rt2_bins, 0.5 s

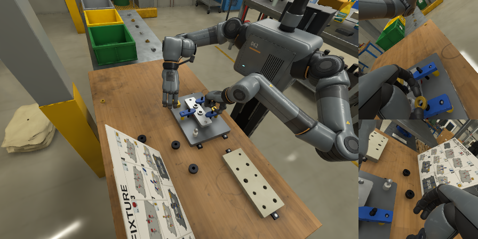R 540 -137 132, 0 0 -100, 65 76 0, 40, tips 17 19 123, 26 75 125, 6 75 124, -15 75 121. L 396 -16 94, 1 0 -100, 1 100 0, 9, tips 16 -28 108, 25 -62 109, 6 -45 64, -14 -43 57. Base. Camera 878 262 626, -45 -46 -76, -77 64 7

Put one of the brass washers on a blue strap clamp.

0 128 128 128 128 128 128 149 128 128 128 128 128 128 128 128 128 128 128 128 129 126 126 128 128 128 255 128 128 128 128 128 128 128 128 128 128 128 128 128 128 128
